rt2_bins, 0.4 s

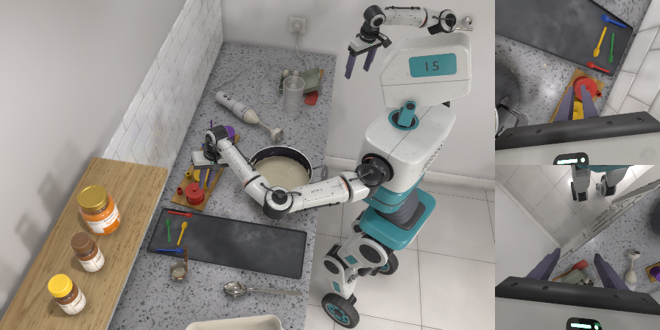R 372 -215 1194, 7 -2 -100, 32 95 0, 85. L 532 518 1025, 14 19 -97, 50 83 24, 17. Base. Camera -235 1132 2320, 42 -47 -77, -75 -66 -1

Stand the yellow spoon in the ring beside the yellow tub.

0 128 128 128 128 128 128 86 111 165 115 146 171 90 220 128 128 128
